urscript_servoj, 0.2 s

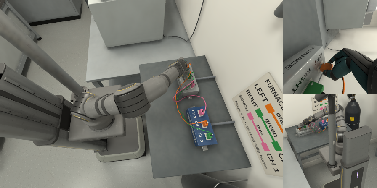R joints 24 51 54 101 -12 1 -91, 568 242 80, 65 4 -76, -2 100 4, 9, tips 10 24 103, 13 54 105, 6 37 53. Torso joints 493. Base. Camera 305 -212 732, -3 43 -90, 99 -10 -8
servoj([0.4162, 0.8846, 0.9355, 1.7588, -0.2056, 0.0202, -1.5907])
rq_move(225)
set_thumb([0.010, 0.024, 0.103])
set_index([0.013, 0.054, 0.105])
set_middle([0.006, 0.037, 0.053])
set_torso([0.493])
set_base([0.000, 0.000, 0.0000])

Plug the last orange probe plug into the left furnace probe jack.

servoj([0.4099, 0.9094, 0.9260, 1.7510, -0.2136, 0.0176, -1.5970])
rq_move(255)
set_thumb([0.018, 0.058, 0.086])
set_index([0.021, 0.017, 0.084])
set_middle([0.005, 0.037, 0.054])
set_base([0.000, 0.000, -0.0001])
